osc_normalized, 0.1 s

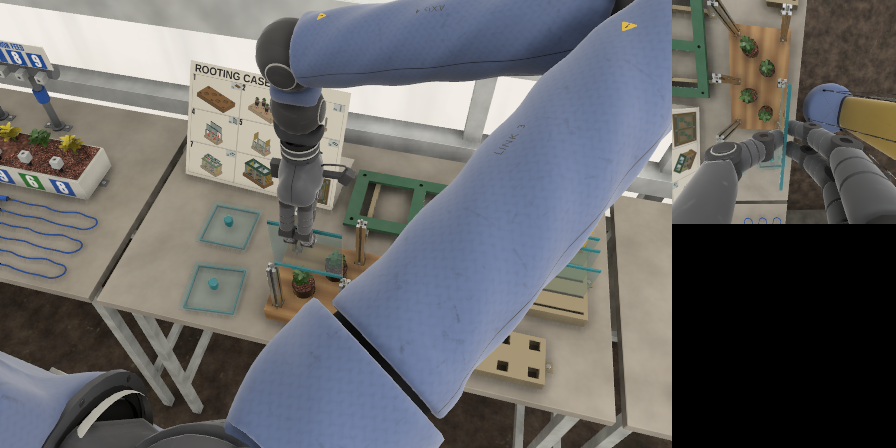R 586 -120 328, -7 0 -100, -100 -4 7, 0, tips 0 -10 176, 15 10 178, -15 10 178. Base. Camera 31 -343 1111, 59 17 -79, 27 -96 -1

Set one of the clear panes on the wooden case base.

[-0.002, 0.002, -0.037, 0.000, 0.000, 0.000, 1.00, 0.000, 0.000, 0.000, 0.000, 0.000, 0.000, 0.000, 0.000, 0.000, 0.000, 0.000, 0.000]
